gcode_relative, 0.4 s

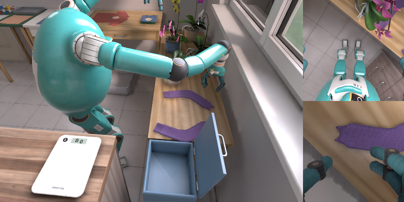R 594 -388 865, -1 2 -100, -36 93 2, 52, tips 0 -38 146, 12 31 147, -12 31 147. L 440 -9 1220, 0 0 -100, 0 -100 0, 126, tips 0 75 145, 12 -74 147, -12 -74 147. Base. Camera -74 -920 1505, 35 64 -69, 87 -49 -1

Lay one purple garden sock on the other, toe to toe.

T1 G91 G1 X4.5 Y-1.5 Z-25.6 A0.2 B-0.1 C0.8 S39.0
T1 M100 (thumb) 0.0 4.5 -0.9
T1 M100 (index) 0.0 -3.0 -1.0
T1 M100 (middle) 0.0 -3.0 -1.0
